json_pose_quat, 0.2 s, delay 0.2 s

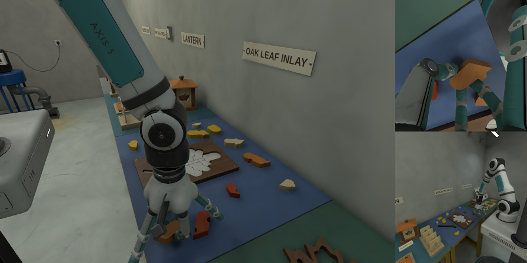R 405 -160 34, 0 0 -100, -14 99 0, 26, tips 0 -21 146, 100 -33 140, 12 17 147, -12 17 147, -100 -33 140. Base. Camera 330 -461 439, 35 80 -48, 92 -40 -1
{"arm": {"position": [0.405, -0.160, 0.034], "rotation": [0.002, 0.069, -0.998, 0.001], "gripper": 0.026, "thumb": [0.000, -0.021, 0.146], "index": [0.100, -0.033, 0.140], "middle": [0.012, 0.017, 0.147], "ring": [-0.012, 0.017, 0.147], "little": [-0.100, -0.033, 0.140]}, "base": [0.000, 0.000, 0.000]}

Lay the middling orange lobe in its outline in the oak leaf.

{"arm": {"position": [0.423, -0.132, 0.059], "rotation": [0.002, 0.108, -0.994, 0.002], "gripper": 0.011, "thumb": [0.000, -0.011, 0.141], "index": [0.100, -0.032, 0.140], "middle": [0.008, 0.010, 0.143], "ring": [-0.008, 0.009, 0.143], "little": [-0.099, -0.033, 0.141]}}
